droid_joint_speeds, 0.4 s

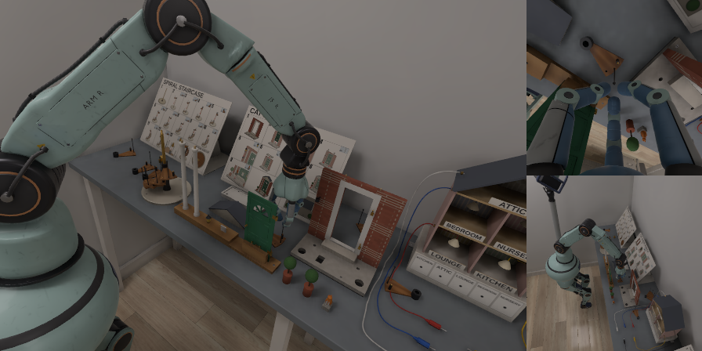R joints 33 34 95 7 45 43, 428 -293 897, 0 1 -100, 15 -99 -1, 12, tips 0 -14 146, 12 7 147, -13 7 146. Torso joints 270. Base. Camera -152 -559 1418, 73 44 -52, 57 -82 10

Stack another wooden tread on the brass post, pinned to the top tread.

[0.01, 0.03, -0.02, 0.02, 0.02, -0.04, 0.92, 0.000, 0.000, 0.000, 0.000, 0.000, 0.000, 0.000, 0.000, 0.000, 0.000, 0.000, 0.000, 0.000]
